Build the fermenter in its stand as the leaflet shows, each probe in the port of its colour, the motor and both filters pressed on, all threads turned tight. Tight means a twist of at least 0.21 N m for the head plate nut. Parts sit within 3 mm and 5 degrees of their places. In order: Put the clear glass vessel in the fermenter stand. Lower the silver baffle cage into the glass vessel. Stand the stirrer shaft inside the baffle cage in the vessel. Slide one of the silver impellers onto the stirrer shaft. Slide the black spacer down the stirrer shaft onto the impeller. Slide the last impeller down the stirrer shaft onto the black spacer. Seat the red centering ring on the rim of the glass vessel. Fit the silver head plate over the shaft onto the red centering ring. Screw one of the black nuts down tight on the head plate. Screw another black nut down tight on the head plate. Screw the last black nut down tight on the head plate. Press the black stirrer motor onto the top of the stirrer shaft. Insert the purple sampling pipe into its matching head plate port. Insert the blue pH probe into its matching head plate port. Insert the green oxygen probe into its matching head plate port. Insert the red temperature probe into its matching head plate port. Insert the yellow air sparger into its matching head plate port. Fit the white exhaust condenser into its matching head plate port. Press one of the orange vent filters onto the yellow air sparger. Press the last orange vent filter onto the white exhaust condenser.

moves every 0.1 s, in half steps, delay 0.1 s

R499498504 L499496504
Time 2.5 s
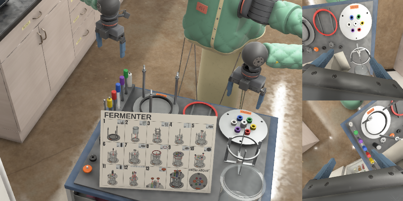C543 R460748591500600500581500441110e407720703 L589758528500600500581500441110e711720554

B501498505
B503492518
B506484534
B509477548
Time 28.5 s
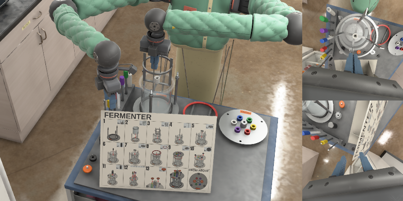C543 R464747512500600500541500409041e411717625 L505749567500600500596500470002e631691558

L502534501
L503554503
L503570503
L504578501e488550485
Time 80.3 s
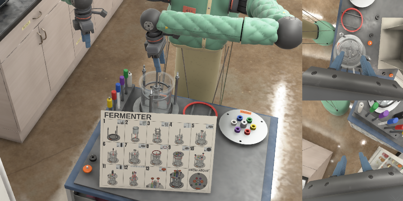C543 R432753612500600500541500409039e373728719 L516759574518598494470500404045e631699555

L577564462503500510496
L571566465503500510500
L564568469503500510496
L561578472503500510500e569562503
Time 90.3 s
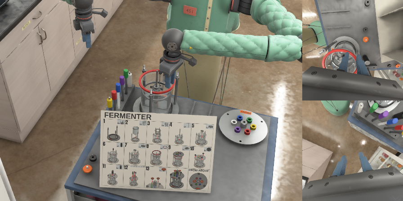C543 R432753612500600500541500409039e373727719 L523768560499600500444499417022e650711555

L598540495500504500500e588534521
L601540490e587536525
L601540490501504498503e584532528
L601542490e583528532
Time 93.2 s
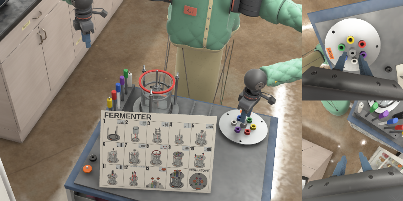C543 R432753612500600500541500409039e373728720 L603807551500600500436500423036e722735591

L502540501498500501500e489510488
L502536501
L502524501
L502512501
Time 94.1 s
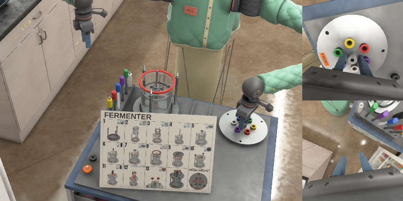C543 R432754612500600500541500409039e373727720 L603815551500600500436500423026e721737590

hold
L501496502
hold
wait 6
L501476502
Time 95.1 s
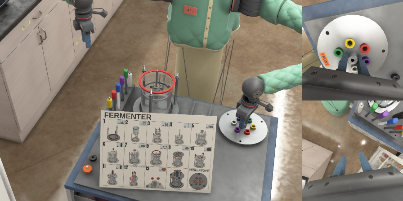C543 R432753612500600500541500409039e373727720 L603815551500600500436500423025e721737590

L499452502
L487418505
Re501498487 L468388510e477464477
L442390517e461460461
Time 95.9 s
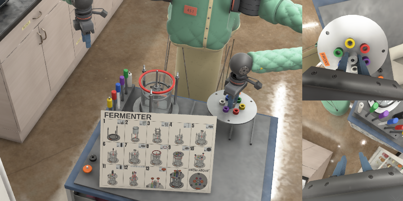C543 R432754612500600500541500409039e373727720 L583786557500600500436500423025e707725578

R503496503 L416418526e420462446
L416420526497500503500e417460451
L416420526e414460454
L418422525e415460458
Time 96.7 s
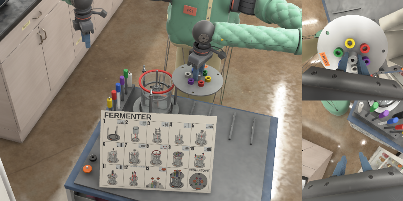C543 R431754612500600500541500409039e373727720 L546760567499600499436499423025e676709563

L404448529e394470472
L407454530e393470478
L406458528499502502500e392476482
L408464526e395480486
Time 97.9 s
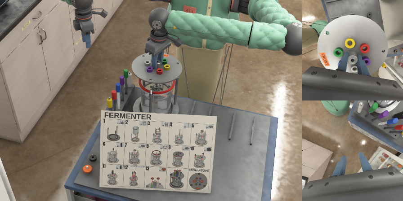C543 R432754612500600500541500409039e373727720 L508756579498600498436498423025e632701555

hold
hold
hold
hold
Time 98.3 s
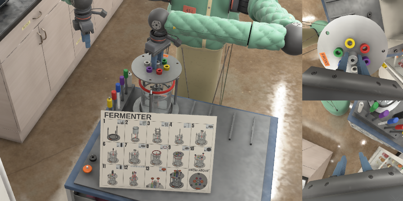C543 R431754612500600500541500409039e373727720 L507757579499600498436498423025e632701555

hold
L505488503
L505488503
hold
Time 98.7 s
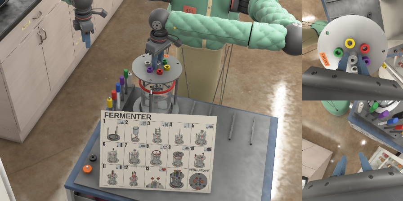C543 R432754612500600500541500409039e373727720 L508757579498600498436498423025e633701555

hold
L505488503
L505494503
L505498503501500498500
L503498503503500497500
L503498503
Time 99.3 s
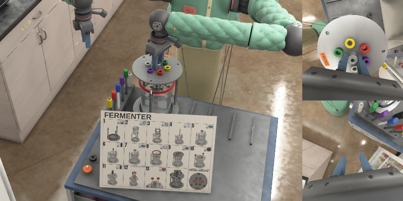C543 R432754612500600500541500409039e373727720 L508758579499600499436498423025e633702554

L503498503
L503498503
L503498503
L502496501
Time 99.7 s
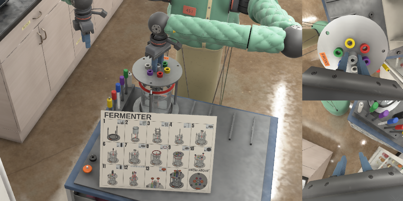C543 R432754612500600500541500409039e373727720 L508761579500600499436500423025e632704554

hold
hold
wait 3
L503486503
hold
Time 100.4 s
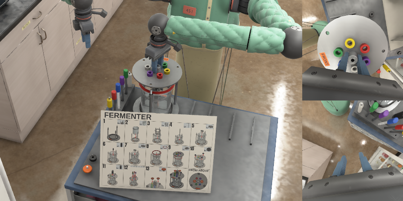C543 R432754612500600500541500409039e373727720 L508762579500600500436500423025e632704554

hold
L505496503e491506498
L505506503e491508498
L505510503e491514496
L505506503e491514496
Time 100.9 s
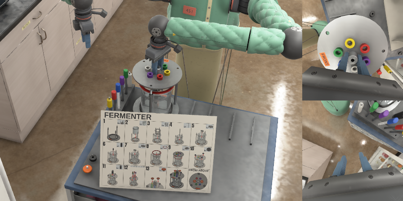C543 R432754612500600500541500409039e373727720 L508765579500600500436499423025e632705554

L505498503e491506498
Le491506498
hold
hold
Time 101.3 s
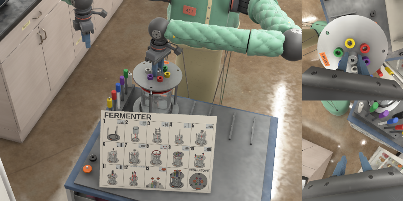C543 R432754612500600500541500409039e373727720 L508766579500600499436500423025e632707553

L502488501
L502492501
L502496501
L504498501
L505498503e489506499
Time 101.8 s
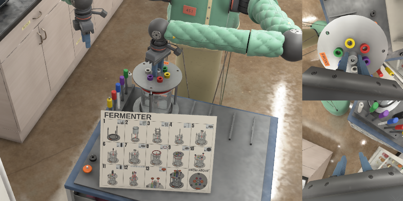C543 R432754612500600500541500409039e373727720 L508768579500600499436500423025e632708553

L503498503e489506499
L503498503e489506499
L502496501e489506499
L502496501e487512497
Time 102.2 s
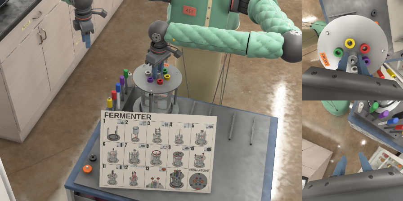C543 R432754612500600500541500409039e373727720 L509770579500600500436500423025e632708553

L502498501e489514497
L502498501e489506499
L502498501e489506499
L503496503e489506499
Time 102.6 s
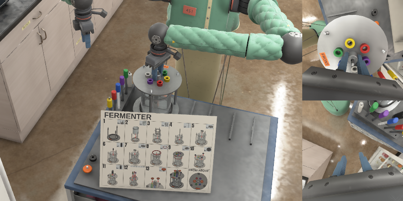C543 R432754612500600500541500409039e373727720 L508773579500600500436500423025e632710553

L503498503e491506498
Le491508498
L502486501
hold
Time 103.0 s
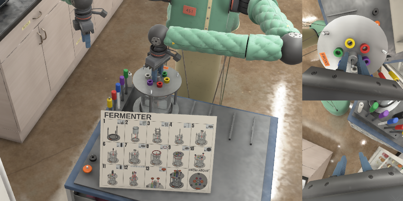C543 R432754612500600500541500409039e373727720 L508774579500600500436500423026e632710553

hold
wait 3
L505492503
L505506503500500500510
L502508501498500501509
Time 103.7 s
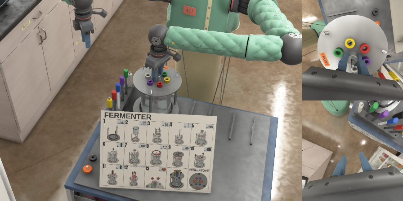C543 R432754612500600500541500409039e373727720 L508774579500600500436500423025e632711553

hold
hold
L504498501500500500500
L504482499
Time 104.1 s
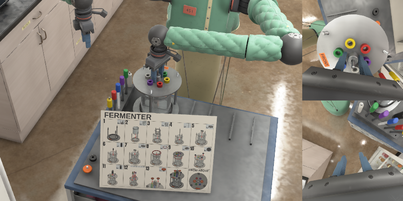C543 R432754612500600500541500409039e373727720 L508775579500600499436500423035e632711552

L502460501
L503432503e493468506
L504412501500498500500e496456509
L514412484500488500500
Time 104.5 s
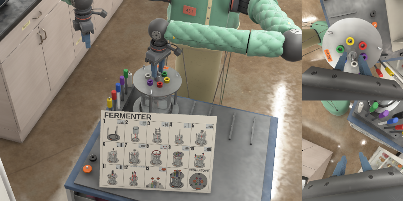C543 R432754612500600500541500409039e373727720 L508764579500600500436500423034e632707553

L525438462500474500504
L537482437500462500500
L544526422500454500506
L545548418501450502500e539528498
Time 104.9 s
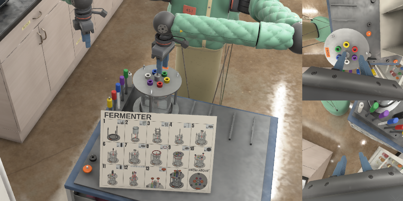C543 R432754612500600500541500409039e373727719 L514756569500600500454500411040e639701555

L545550418501448502500e535526499
L544554424500450500500
L541562434498456501503
L535576443498464501500
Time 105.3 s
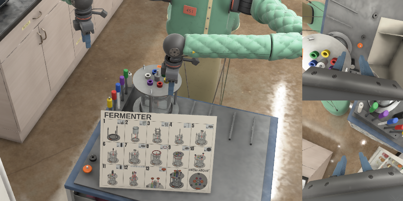C543 R432754612500600500541500409039e373727720 L524770549500600500495500400043e651709555

L526586456500472500500e506550492
L522594463500478500500e498548492
L517596471498482501500e494552491
L515592478498484501500e492550492
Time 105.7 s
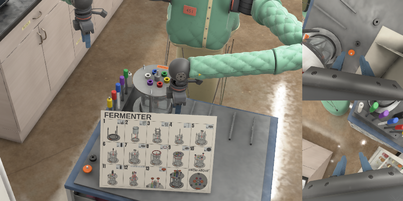C543 R432754612500600500541500409039e373727720 L528791540500600500513500401043e653719554

L512582484500488500500
L512568489500492500500
L508552492498494501500
L507534494498494501500
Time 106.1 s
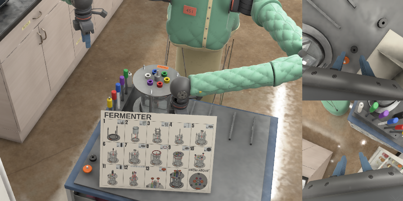C543 R432754612500600500541500409039e373727720 L530806537500600500520500402043e653725553

L505518497
L504508499
hold
L502498501
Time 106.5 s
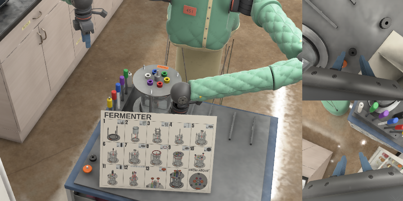C543 R432754612500600500541500409039e373727720 L530811536500600499522499402043e654729553

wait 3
L502508501
L500520500
L500530500e484518496
L502532501501500502500e484522496
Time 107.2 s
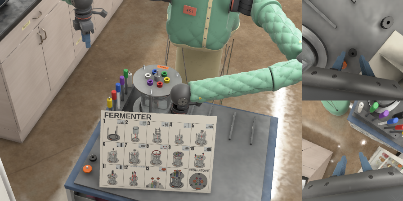C543 R432754612500600500541500409039e373727720 L530813536500600500522500402043e653730553

L502526501e489522497
L502520501e483516496
L503512503
hold
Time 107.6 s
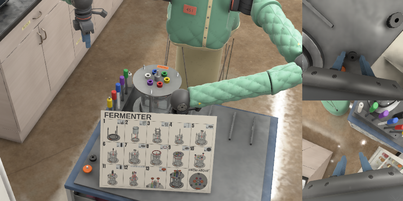C543 R432754612500600500541500409039e373727720 L530820536500600500522500402043e652733553

hold
L502496501500500500460
L502496501500500500460
L502498501500500500460
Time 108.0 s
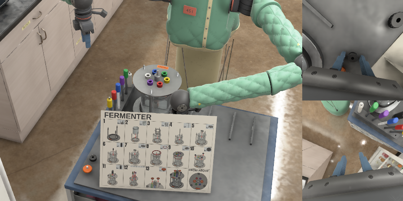C543 R432754612500600500541500409039e373727720 L530820536500600500522500402040e652733553

L502498501500500500460
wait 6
L502500501
hold
hold
L502480501
L501456502
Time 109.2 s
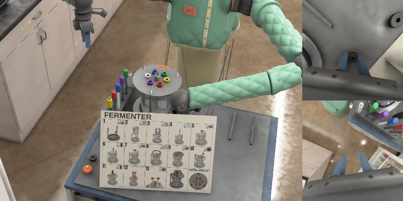C543 R432754612500600500541500409039e373727720 L530820536500600500522500402027e652733553

L498428507500496500500
L495406514500494500500e492458500
L490394523500490500500e490452501
L485394531500486500500e482452501
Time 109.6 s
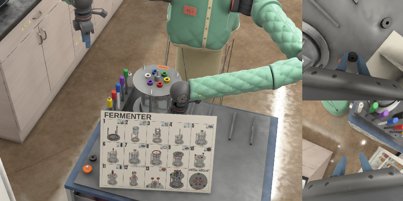C543 R432754612500600500541500409039e373727720 L529806537499600500524500403027e653726553

L482398536500484500500e480454501
L481396538500482500500e478454502
L481400538502482499500e474450503
L478400543502478499500
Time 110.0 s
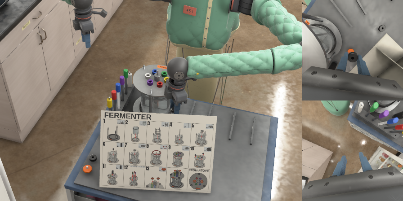C543 R431754612500600500541500409039e373727720 L524781545500600500538500407027e650711555

L469418558500472500500
L457438575500466500500
L453446582500460500500
L452452585501458502500e436462502
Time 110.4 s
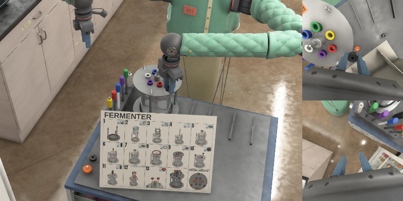C543 R432754612500600500541500409039e373727720 L518766556500600500555500416027e645703555

L450458587501458502500e435458504
L451466589500458500500e429460506
L449480590500456500500e425470505
L449492592502454501500e421476506
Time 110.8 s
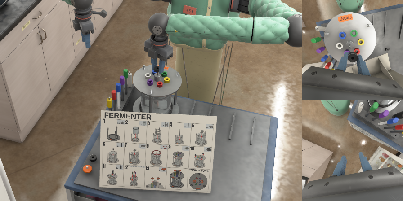C543 R432754612500600500541500409039e373727720 L505757578500600499581499441027e628691558

L452508587502458501500e423482506
L459520575501464502500
L475534546501478502500
L490542523500490500500
